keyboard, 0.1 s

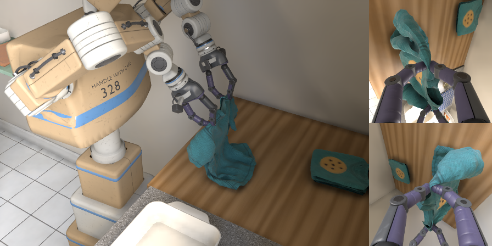R 71 599 844, 57 82 -2, -76 54 35, 0, tips 0 -6 147, 0 9 147. L 136 599 983, 43 84 -33, 77 -54 -36, 0, tips 0 3 145, 0 -13 145. Base. Camera 1720, 0 58 81, 100 0 0

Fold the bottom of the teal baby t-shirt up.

R> d13 r14 s6 k1 l2 L> d13 r14 s6 k1 l2
